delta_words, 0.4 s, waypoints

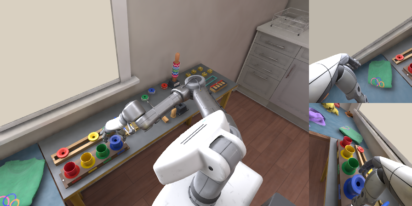R -175 810 577, 1 100 3, -100 1 1, 74, tips 11 6 134, 26 95 135, 7 96 135, -10 43 70. L -515 557 227, 0 100 0, 71 0 -70, 104, tips 9 10 133, 25 -112 135, 7 -113 135, -11 -113 131. Base. Camera 895, 2 69 73, 100 -3 0

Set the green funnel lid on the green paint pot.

R up 36 away 1 tipaway 0 open 1t500500500i500500500m500500500r500500501 L right 0 B500500500
